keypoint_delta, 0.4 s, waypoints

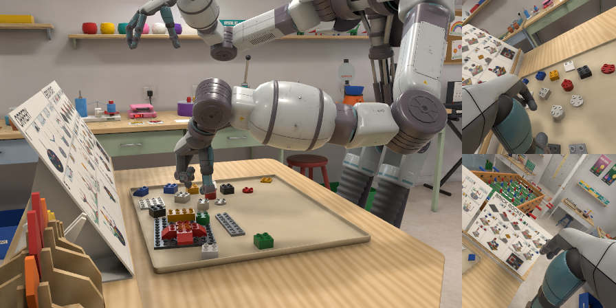R -247 -38 1478, 0 100 0, -90 0 -43, 119, tips 21 -14 152, 30 130 154, 6 130 155. L -91 322 1030, 0 100 0, 60 -1 -80, 31, tips 24 -22 137, 24 -93 138, 9 -54 93. Camera 390, 0 22 98, 100 1 0

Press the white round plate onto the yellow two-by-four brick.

R500500500500500501500501501t500500500i500500500m500500500 L521510529506501513493501487t501499497i501503498m499500500
